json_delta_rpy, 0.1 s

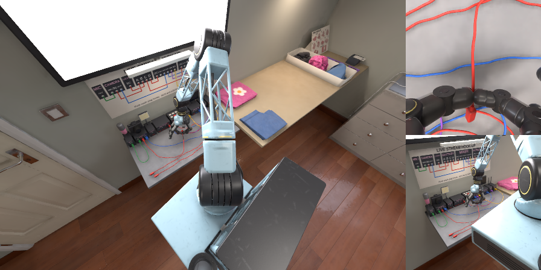R 578 -230 70, -13 22 -97, 59 80 10, 0, tips 0 -11 158, 30 94 176, 0 8 161, -30 94 176. Base. Camera -9 150 995, 41 -42 -81, -72 -69 0

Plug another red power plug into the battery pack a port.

{"arm": {"position": {"x": 6.5, "y": 10.6, "z": -0.9}, "rotation": {"roll": -1.3, "pitch": -1.9, "yaw": 5.2}}}
